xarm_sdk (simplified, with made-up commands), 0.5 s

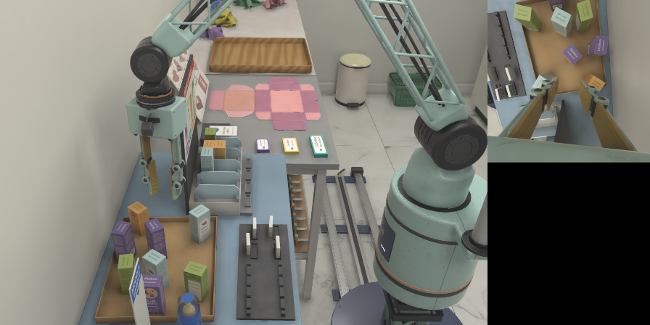R 769 95 171, 0 7 -100, 96 -28 -2, 51. Camera 556 1067 914, 1 -83 -56, -100 -1 0
arm.set_servo_cartesian([769.4, 94.9, 171.0, -178.8, -3.9, 73.4])
arm.set_gripper_position(247)

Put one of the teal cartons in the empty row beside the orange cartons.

arm.set_servo_cartesian([851.3, 74.8, 132.4, -179.9, -8.0, 50.4])
